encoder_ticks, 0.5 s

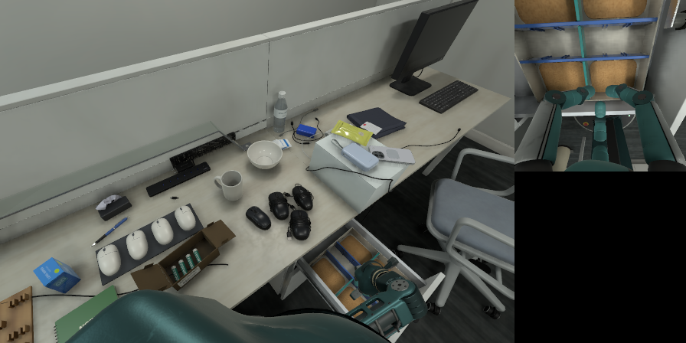R joints 23 8 92 37 -84 114, 450 -86 661, 0 0 -100, -71 -70 0, 21, tips 0 -19 152, 16 9 152, -16 10 152. Torso joints 579. Base. Head 41 49. Camera 89 51 1471, 49 43 -76, 66 -75 0
2310,2141,3093,2467,1092,3341,21,0,-19,152,16,9,152,-16,10,152,579,0,0,2048,2516,2607

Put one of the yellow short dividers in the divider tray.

2310,2141,3094,2467,1092,3341,21,0,-18,152,16,9,152,-17,10,153,579,-132,4,2004,2515,2608
